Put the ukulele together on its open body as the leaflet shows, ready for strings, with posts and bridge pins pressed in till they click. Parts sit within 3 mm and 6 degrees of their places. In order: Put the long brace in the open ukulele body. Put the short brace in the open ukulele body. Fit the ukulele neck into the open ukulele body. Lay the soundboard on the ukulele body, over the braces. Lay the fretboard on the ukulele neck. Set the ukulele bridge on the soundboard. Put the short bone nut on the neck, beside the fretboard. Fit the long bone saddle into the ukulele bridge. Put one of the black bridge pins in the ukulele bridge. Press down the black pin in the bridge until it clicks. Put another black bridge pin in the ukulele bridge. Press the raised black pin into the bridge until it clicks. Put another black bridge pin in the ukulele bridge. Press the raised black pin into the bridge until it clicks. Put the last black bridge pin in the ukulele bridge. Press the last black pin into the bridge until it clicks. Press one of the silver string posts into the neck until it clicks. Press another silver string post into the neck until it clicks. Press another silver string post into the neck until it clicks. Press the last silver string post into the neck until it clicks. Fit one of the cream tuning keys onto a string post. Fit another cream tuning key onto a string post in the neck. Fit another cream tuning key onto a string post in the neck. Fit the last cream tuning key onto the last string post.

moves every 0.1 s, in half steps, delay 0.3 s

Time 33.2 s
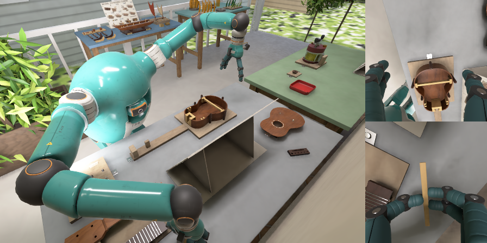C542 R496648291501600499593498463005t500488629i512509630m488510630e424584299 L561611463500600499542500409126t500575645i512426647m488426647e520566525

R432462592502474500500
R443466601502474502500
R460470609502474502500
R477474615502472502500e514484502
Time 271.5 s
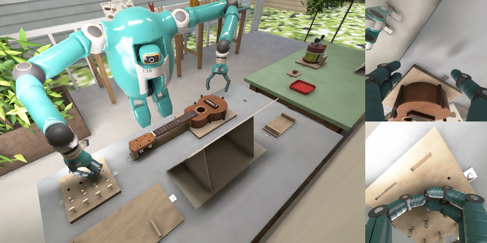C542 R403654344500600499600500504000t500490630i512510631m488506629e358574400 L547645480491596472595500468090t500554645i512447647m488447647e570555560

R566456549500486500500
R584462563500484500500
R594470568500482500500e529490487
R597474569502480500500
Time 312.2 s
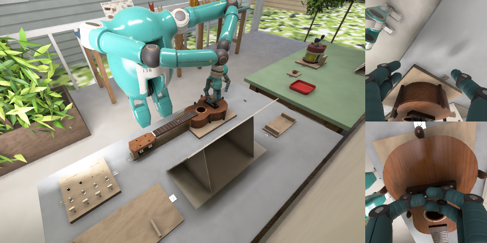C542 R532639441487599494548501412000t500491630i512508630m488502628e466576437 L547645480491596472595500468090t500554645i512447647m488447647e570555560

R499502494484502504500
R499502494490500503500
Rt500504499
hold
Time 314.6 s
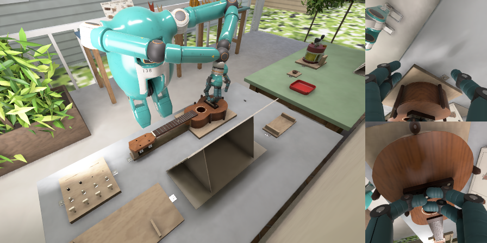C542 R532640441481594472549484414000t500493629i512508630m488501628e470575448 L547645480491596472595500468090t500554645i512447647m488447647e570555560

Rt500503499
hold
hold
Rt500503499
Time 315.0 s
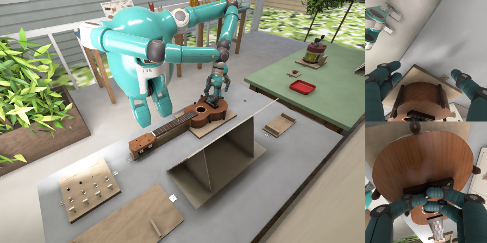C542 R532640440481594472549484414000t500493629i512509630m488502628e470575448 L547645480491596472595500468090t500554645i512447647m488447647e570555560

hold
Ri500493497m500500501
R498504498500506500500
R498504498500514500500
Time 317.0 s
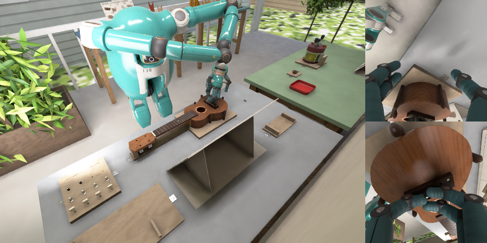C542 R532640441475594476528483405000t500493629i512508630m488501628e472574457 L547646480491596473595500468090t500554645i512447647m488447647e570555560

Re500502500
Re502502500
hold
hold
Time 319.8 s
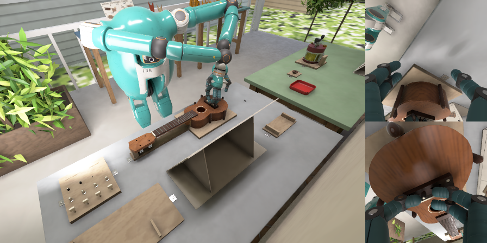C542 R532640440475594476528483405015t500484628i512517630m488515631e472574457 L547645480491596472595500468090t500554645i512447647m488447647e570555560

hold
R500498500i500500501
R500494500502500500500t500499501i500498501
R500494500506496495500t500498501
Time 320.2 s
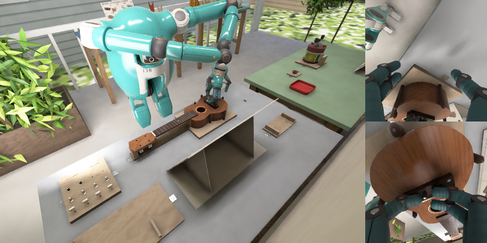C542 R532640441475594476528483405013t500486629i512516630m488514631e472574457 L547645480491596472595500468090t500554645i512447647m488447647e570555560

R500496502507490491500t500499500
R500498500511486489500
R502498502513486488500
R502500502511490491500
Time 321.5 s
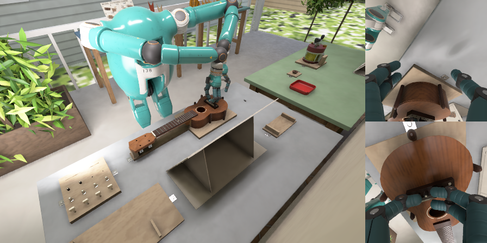C542 R533639442488598484539490408013t500485629i512514630m488514631e467572438 L547645480491596472595500468090t500554645i512447647m488447647e570555560

Rt500504500i500496500m500496500
Rt500505500i500495500m500495500
Ri500495500m500495500
Rt500504500i500495500m500495500
Rt500503500i500495500m500495500
Rt500499500i500499500m500499500
R500500500t500501498i500498498m500500499
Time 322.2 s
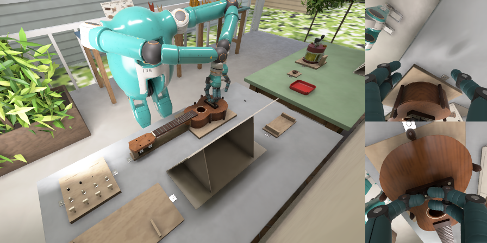C542 R533639441488598484539490408004t500489629i512510631m488510631e467572438 L547645480491596472595500468090t500554645i512447647m488447647e570555560

Rt500502498i500497498m500500499
Ri500498498m500499499
Rt500503499i500496498m500498499
hold
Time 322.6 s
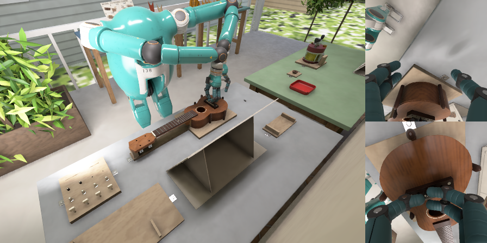C542 R533639441488598484539490408002t500489629i512509631m488507630e467572438 L547645480491596472595500468090t500554645i512447647m488447647e570555560

Rt500502499i500497499
Rt500501499m500501500
hold
hold
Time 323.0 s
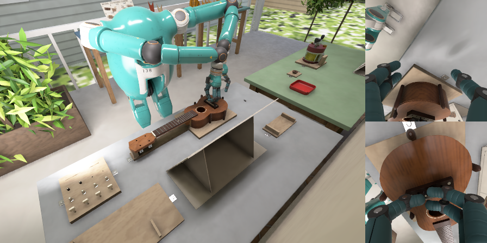C542 R533639441488598484539490408001t500490629i512509631m488506629e467572438 L547645480491596472595500468090t500554645i512447647m488447647e570555560

R498502500
R498504500
R500506500
hold
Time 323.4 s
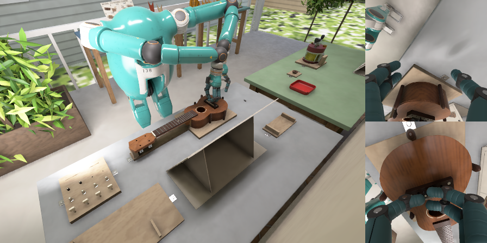C542 R533639441488598484539490408001t500490629i512509631m488506629e467572438 L547645480491596472595500468090t500554645i512447647m488447647e570555560

R500504498
R500502496m500499500
Rt500502500
R500502496i500497499
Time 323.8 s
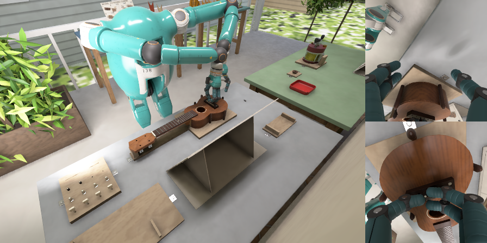C542 R533639442488598484539490408001t500490628i512509631m488507629e467572438 L547645480491596472595500468090t500554645i512447647m488447647e570555560

R499502494m500499500
Ri500497498
Rt500503499
hold
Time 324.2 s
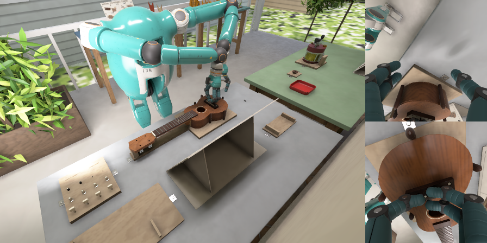C542 R533639441488598484539490408000t500490629i512508630m488506629e467572438 L547645480491596472595500468090t500554645i512447647m488447647e570555560

Ri500497499
Rt500501499
Rt500501500i500498500
Ri500497499
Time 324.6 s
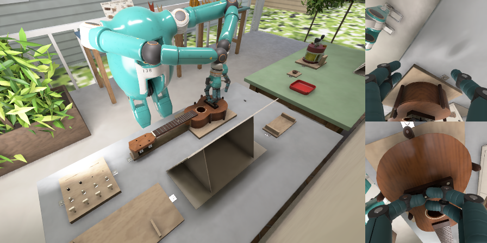C542 R533639441488598484539490408000t500491629i512508630m488505629e466572438 L547645480491596472595500468090t500554645i512447647m488447647e570555560

Rt500502499
R500500500
R500498500t500502499
Ri500498499
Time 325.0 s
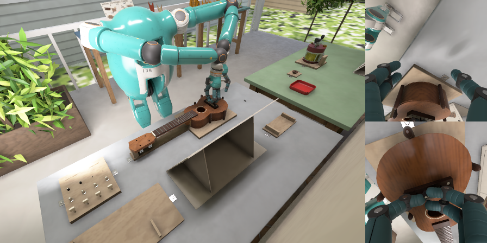C542 R533639441488598484539490408000t500490629i512508630m488505629e466572438 L547645480491596472595500468090t500554645i512447647m488447647e570555560

hold
hold
hold
R500502500
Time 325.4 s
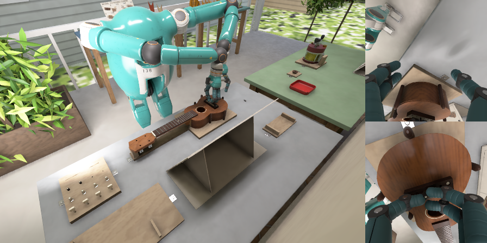C542 R533639441488598484539490408000t500490629i512508630m488505629e466572438 L547645480491596472595500468090t500554645i512447647m488447647e570555560

hold
hold
R500502500
hold
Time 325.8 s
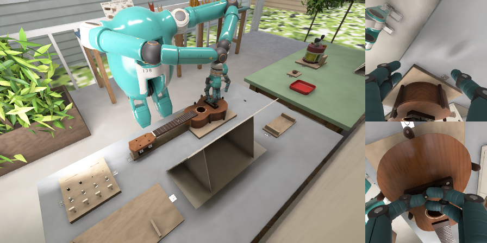C542 R533639441488598484539490408000t500490629i512509630m488505629e466572438 L547645480491596472595500468090t500554645i512447647m488447647e570555560

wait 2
R500500500
R500500500504500498500
R500500500506500495500
R498500500506500495500
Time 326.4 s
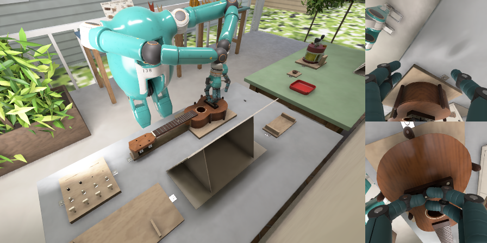C542 R533639441488598484539490408000t500490629i512509630m488505629e466572438 L547645480491596472595500468090t500554645i512447647m488447647e570555560

R500500500506500497500
hold
hold
hold
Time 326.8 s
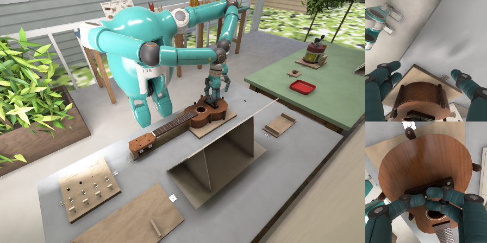C542 R532639441491599488539492408000t500490629i512509630m488505629e465573435 L547645480491596472595500468090t500554645i512447647m488447647e570555560

R500502500
hold
R500504500
hold
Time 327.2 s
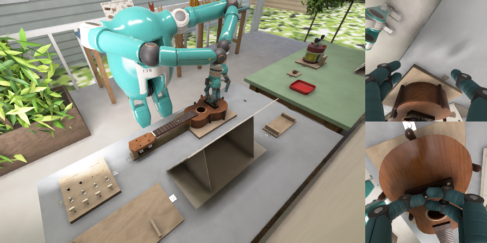C542 R533639441491599489538493408000t500490629i512509630m488505629e465573435 L547645480491596472595500468090t500554645i512447647m488447647e570555560

hold
Ri500497499
hold
Rt500502499i500496499m500499500
Rt500503499
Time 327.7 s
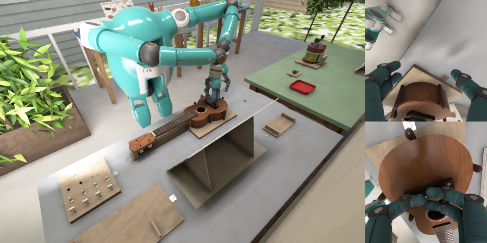C542 R533640441491599489538493408000t500490629i512509630m488505629e465573435 L547645480491596472595500468090t500554645i512447647m488447647e570555560

Ri500495498m500499499
R498502500498500500500
R498502500494500503500t500503499
R500502500494500505500m500499500
R500502502494500505500
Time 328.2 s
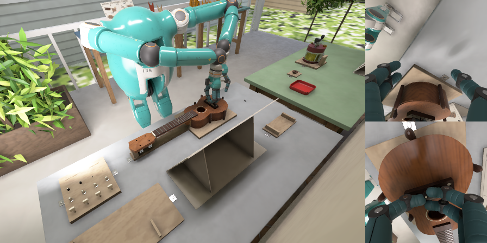C542 R533640441491599489538493408000t500491629i512508630m488504629e465573435 L547645480491596472595500468090t500554645i512447647m488447647e570555560

R498502502494504505500
R498502500493510505500
R498502500493512505500
R498502502493512505500
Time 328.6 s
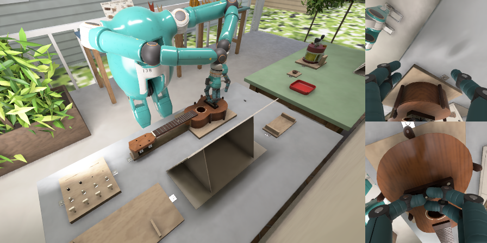C542 R532640441488598485539491408000t500491629i512508630m488504629e466573437 L547645480491596472595500468090t500554645i512447647m488447647e570555560

R498502500492512503500
R498502500494508503500
R498502500496504502500
hold
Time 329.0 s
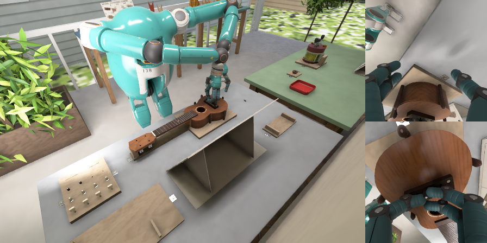C542 R532640441484597481531487406000t500491629i512508630m488503629e468573442 L547645480491596472595500468090t500554645i512447647m488447647e570555560

hold
Rt500504498
Rt500507496i500492497m500497498
R500504500i500492496
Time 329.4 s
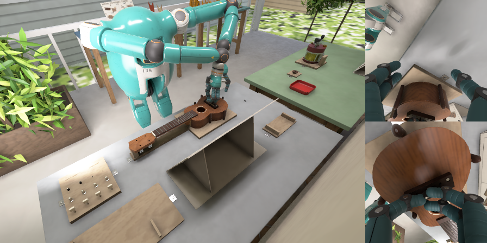C542 R532640441482596479528485405000t500491629i512508630m488503629e469573444 L547645480491596472595500468090t500554645i512447647m488447647e570555560

Rt500507496i500491496m500497498
R500504502m500497499
R500506502
hold
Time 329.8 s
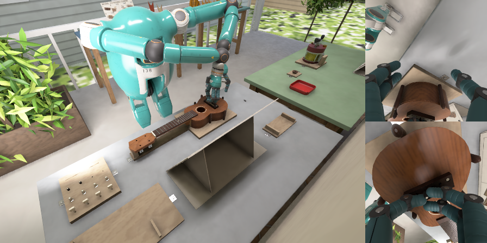C542 R532640441482596479528484405000t500492628i512508630m488502628e469573444 L547645480491596472595500468090t500554645i512447647m488447647e570555560

hold
hold
Rt500504498i500493497m500500499
Rt500502500i500494498m500501501
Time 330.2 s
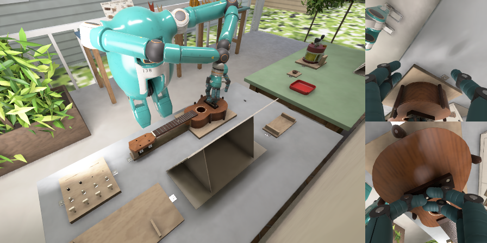C542 R532640441482596479528484405000t500493628i512508630m488501628e469573445 L547645480491596472595500468090t500554645i512447647m488447647e570555560

R498502500t500501500i500495498m500502501
Rt500500501i500495499m500502502
R500502500i500496499m500502501
Rm500502501
Rt500501500i500497499
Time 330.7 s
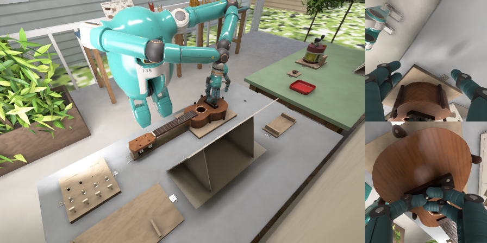C542 R532640441482596479528484405000t500492629i512509630m488502629e469573445 L547645480491596472595500468090t500554645i512447647m488447647e570555560

Rt500501500
Rt500500501
hold
Rt500501499
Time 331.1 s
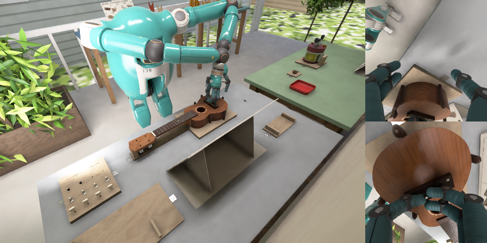C542 R532640441482596479528484405000t500491629i512508630m488504630e469573445 L547645480491596472595500468090t500554645i512447647m488447647e570555560

hold
hold
R500504502
hold
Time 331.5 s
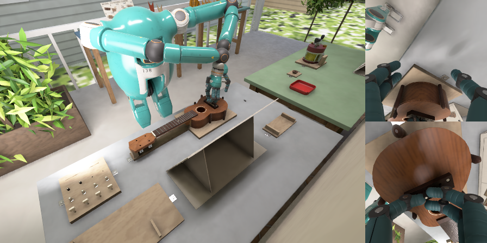C542 R532640441482596479528484405000t500490630i512508630m488505630e469573445 L547645480491596472595500468090t500554645i512447647m488447647e570555560

hold
hold
hold
hold
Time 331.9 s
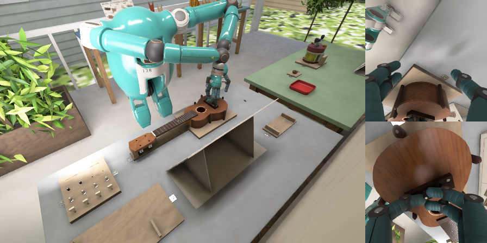C542 R532640441482596479528484405000t500491629i512508630m488505629e469573445 L547645480491596472595500468090t500554645i512447647m488447647e570555560

Rt500501500
R500502500m500501501
Ri500498500
R500500500
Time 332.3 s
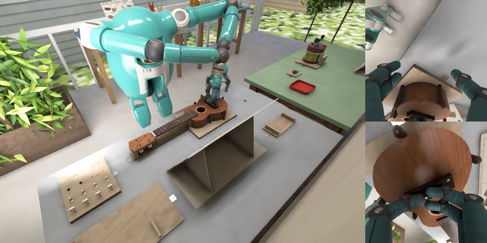C542 R532640441482596479528484405000t500490629i512508630m488505629e469573445 L547645480491596472595500468090t500554645i512447647m488447647e570555560

hold
R500498500t500501500
hold
hold
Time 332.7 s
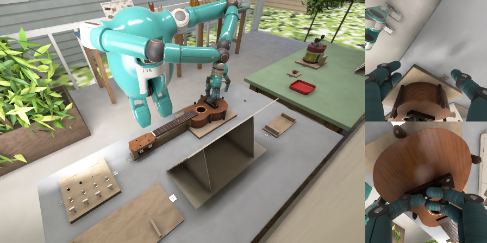C542 R532640441482596479528484405000t500490629i512508630m488505630e469573445 L547645480491596472595500468090t500554645i512447647m488447647e570555560

hold
hold
Rt500503499i500497499
R500500500
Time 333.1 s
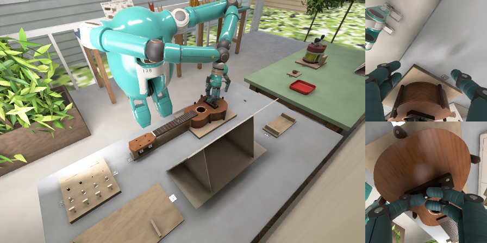C542 R532639441482596479528485405000t500490630i512509631m488505630e469573445 L547645480491596472595500468090t500554645i512447647m488447647e570555560

R500498500
R500496500
R500494500
hold
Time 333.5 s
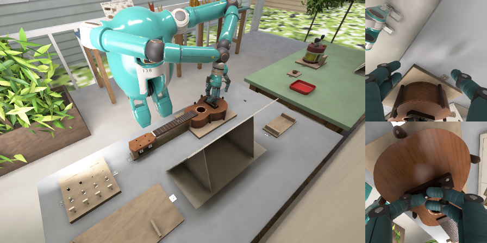C542 R532639441482596479528485405000t500491630i512509631m488505630e469573445 L547645480491596472595500468090t500554645i512447647m488447647e570555560

R500498500
hold
hold
hold
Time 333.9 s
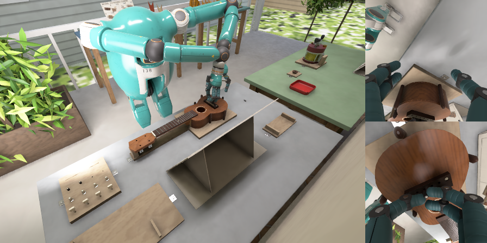C542 R532638441482596479528484405000t500491630i512509631m488505630e469572445 L547645480491596472595500468090t500554645i512447647m488447647e570555560

R496486498e498484486
R489470493502498500500
R471464475504490500500
R449466460504480500500
R427476444504476500500
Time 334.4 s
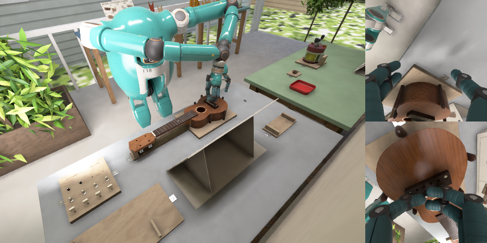C542 R532636441482596479528484405000t500491630i512509631m488505630e469571443 L547646480491596472595500468090t500554645i512447647m488447647e570555560

R414486435506474499500e415482387
R407494430506470499500t500502498i500496498m500499499e404486396
R403500427506470499500e397492409
R403504427506472499500t500503498i500495498e392494422
